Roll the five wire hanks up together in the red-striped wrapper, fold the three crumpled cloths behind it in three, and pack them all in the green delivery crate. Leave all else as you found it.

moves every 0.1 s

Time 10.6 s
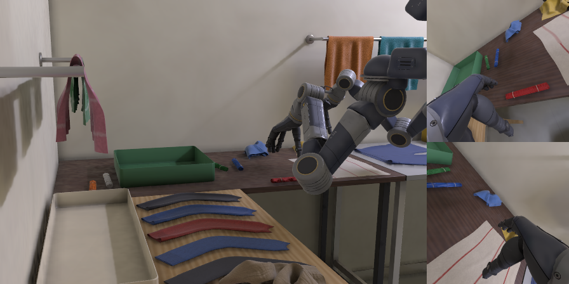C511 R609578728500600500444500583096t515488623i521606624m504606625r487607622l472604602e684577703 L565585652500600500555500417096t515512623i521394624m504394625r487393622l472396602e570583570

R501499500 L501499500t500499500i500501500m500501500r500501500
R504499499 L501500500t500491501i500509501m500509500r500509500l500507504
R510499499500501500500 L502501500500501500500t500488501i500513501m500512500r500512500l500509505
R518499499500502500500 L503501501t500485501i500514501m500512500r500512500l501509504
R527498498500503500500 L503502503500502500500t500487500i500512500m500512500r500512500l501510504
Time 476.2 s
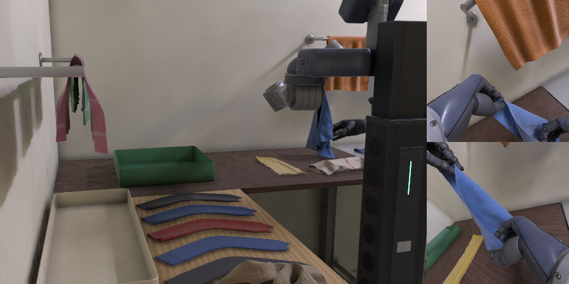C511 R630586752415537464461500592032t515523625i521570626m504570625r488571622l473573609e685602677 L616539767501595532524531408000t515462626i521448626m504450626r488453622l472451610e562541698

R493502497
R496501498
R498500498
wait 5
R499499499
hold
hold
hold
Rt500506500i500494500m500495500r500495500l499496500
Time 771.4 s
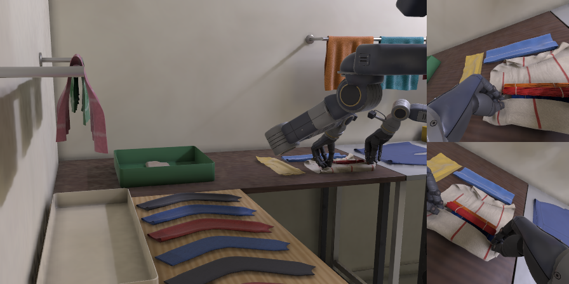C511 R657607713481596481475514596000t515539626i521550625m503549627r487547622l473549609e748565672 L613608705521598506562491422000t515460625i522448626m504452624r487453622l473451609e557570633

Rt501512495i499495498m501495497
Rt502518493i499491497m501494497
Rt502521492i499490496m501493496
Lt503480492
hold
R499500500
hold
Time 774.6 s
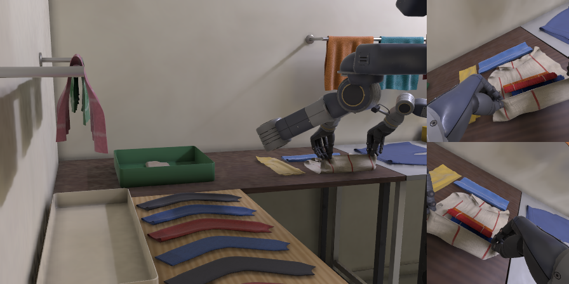C511 R658599712480597489475505597000t516541625i522550626m504548626r487547622l473549609e750564671 L613599701523597503535495407000t514458625i520447626m504453624r487453622l473451609e549565627

hold
R500498499 L500498499
R500496500 L500497500500501500500
R500495500 L500495500
R500495500 L499494500500501500500
R500495500 L500494500
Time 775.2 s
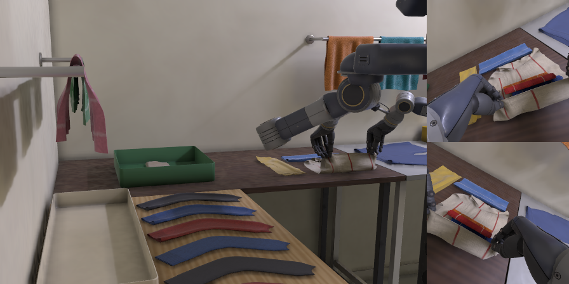C511 R658597713480597489475505597000t516541625i522550626m504548626r487547622l473549609e750563672 L613597701523597503534495406000t514458625i520447626m504453624r487453622l473451609e549565627

R500494500 L500495500500501500500
R500494500 L500495500500502500500
R500494500 L499495500
R500495500 L499495500
R500495501e500493504 L499495500
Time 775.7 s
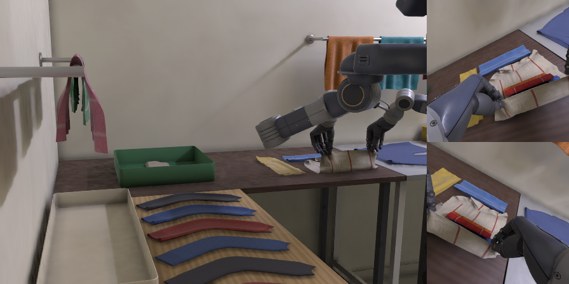C511 R658595713480597489475505597000t516541625i522550626m504548626r487547622l473549609e750562673 L612595701523597502533494406000t514458625i520447626m504453624r487453622l473451609e549563628

R500495501e500494504 L500494501
R499495501499500500500 L500494502
R499495502 L499495502
R500494502 L499495501499500500500
R500494501 L500495501
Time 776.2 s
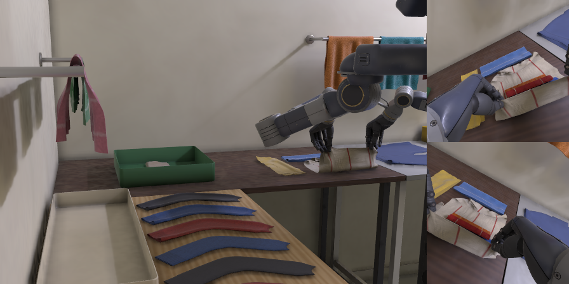C511 R658592715480597488475506597000t516541625i522550626m504548626r487547622l473549609e749559675 L612592702523597501533494406000t514458625i520447626m504453624r487453622l473451609e549562630

R500495501 L500495501e499494503
R500496501 L499496501
L499498500500500499500
hold
L500499499500500500500
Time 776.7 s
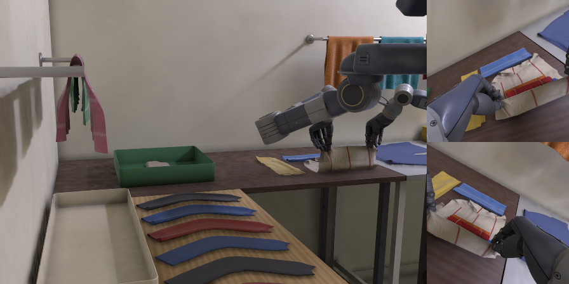C511 R657591715480597488475506597000t516541625i522550626m504548626r487547622l473549609e749558675 L612591703524597501532493406000t514458625i520447626m504453624r487453622l473451609e549560630

hold
R500499499499500500500
hold
hold
R500499500 L500498500
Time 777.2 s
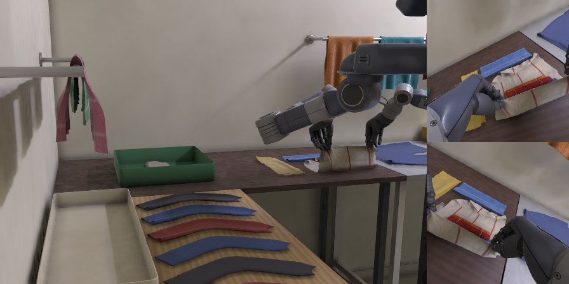C511 R657590715480597487475507596000t516541625i522550626m504548626r487547622l473549609e749558675 L612590703523597501532493406000t514458625i520447626m504453624r487453622l473451609e549560630

R500497502 L499497502
R499496503 L499496503499500500500
R499496503499500499500 L499496503
R499496503 L499496503
R499496503 L499496502499500499500
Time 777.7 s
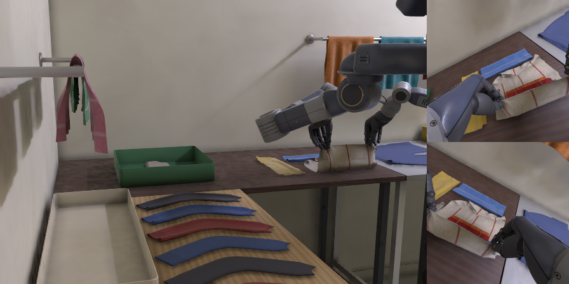C511 R657589717480597486475509596000t516541625i522550626m504548626r487547622l473549609e748557677 L611589705524597500533492406000t514458625i520447626m504454624r487453622l473451609e549559632

R500496503500500500500 L499497502
R500497503499500500500 L499497503
R499498503 L499498504
R499498504 L499498504499500500500
R499498504 L498498504
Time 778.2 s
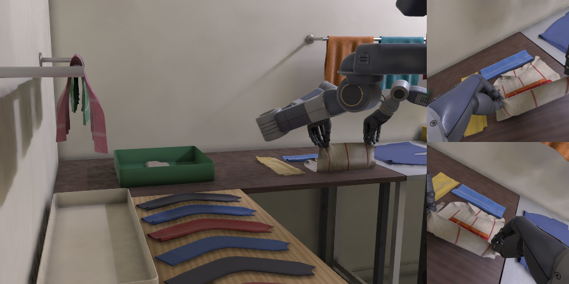C511 R656588719481597485475510596000t516541625i522550626m504548626r487547622l473549609e747556678 L611588707524597498532490406000t514458625i520447626m504454624r487453622l473451609e549558633

R499498503499500500500 L498498503
R499498502 L499498502
hold
hold
hold
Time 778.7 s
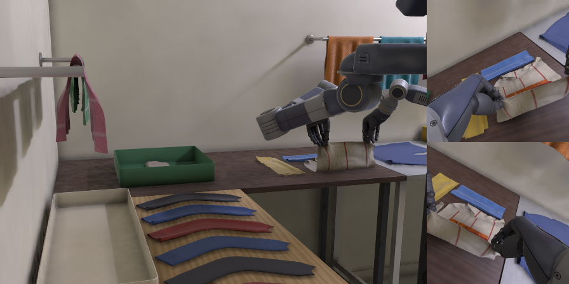C511 R656587721481597484475511596000t516541625i522550626m504548626r487547622l473549609e746555679 L610587709524597498532490406000t514458625i520447626m504454624r487453622l473451609e550557634

hold
hold
hold
hold
R499502503499500500500 L499503503499500500500
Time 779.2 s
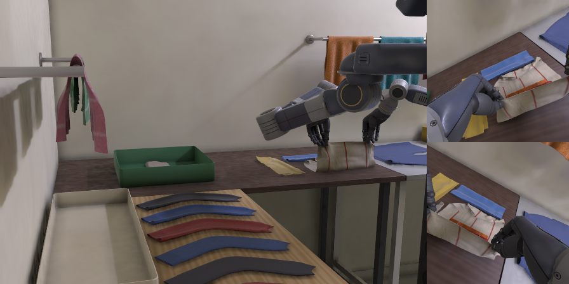C511 R656587720481597484475511596000t516541625i522550626m504548626r487547622l473549609e746555679 L610587709524597498532490406000t514458625i520447626m504454624r487453622l473451609e550558634

R498505508498500499500 L498506507498500499500
R498507510498500499500 L498507510497500499500
R498507510498500499500 L497506510498500499500
R498508509498500500500 L497507509498500499500
R497509508498500500500e494498504 L498510508497500499500e503498505
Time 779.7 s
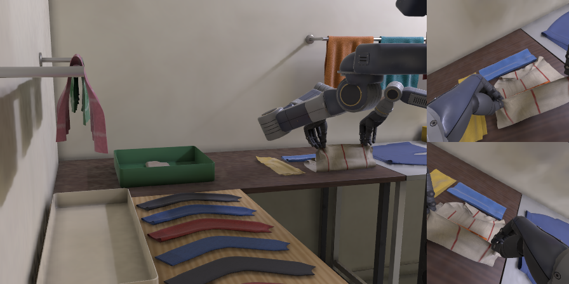C511 R655591725482596481475515596000t516541625i522550626m504548626r487547622l473549609e743556681 L609590713526596494532486406000t514458625i520447626m504454624r487453622l473451609e552558636

R498510508497500499500 L498511508497500499500
R498510508497500499500 L497510508497500499500
R498510506497500499500 L498510506497500499500
R499509504498500499500 L499509504498500500500
R500509503498500500500 L499509502498500500500
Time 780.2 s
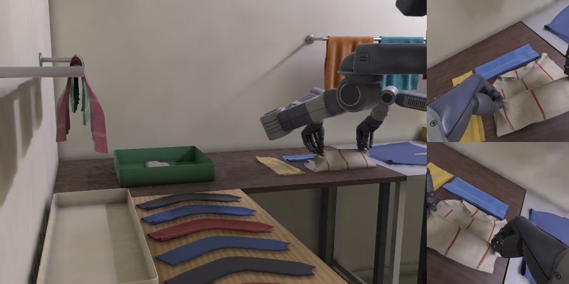C511 R654597729483595475475521595000t516541625i522550626m504548626r487547622l473549609e739556683 L608597718528595488532479407000t514458625i520447626m504454624r487453622l473451609e554558638

R500509503498500500500 L499509502498500499500
R499509503498500499500 L499509503
R499509503 L499509503498500499500
R500509502499500499500 L500509501
R500508500498500500500 L500508500499500500500
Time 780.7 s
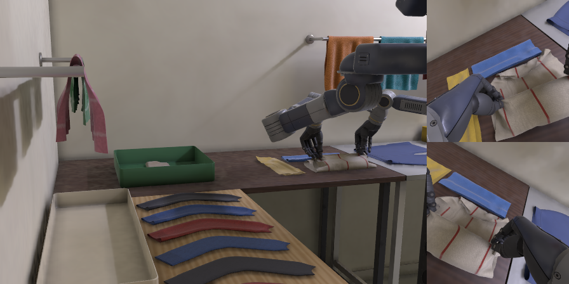C511 R653602731484595472475524594000t516541625i522550626m504548626r487547622l473549609e737558683 L608602719529594485531475408000t514458625i520447626m504454624r487453622l473451609e555560639

R500507498 L500507499499500500500
R500507498499500500500 L500507499498500500500
R501508499499500499500 L500508499
R500508499499500499500 L500508498499500499500
R500506498499500499500 L500506497499500499500
